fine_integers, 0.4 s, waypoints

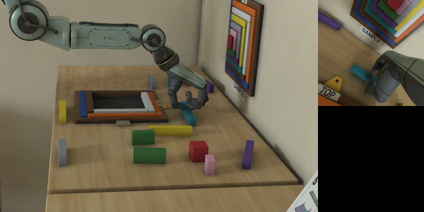R 469 429 9, 0 0 -100, 71 70 0, 5, tips 22 37 129, 24 70 130, 8 52 85, -13 49 76. Base. Camera 1295 -821 542, -57 75 -33, 79 61 5
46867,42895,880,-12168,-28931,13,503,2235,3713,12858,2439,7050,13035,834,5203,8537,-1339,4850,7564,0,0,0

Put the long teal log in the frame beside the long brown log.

46823,42862,1520,-12166,-28934,6,0,2319,4402,12548,2519,6351,12735,836,5209,8013,-1339,4904,7152,39,-4,1
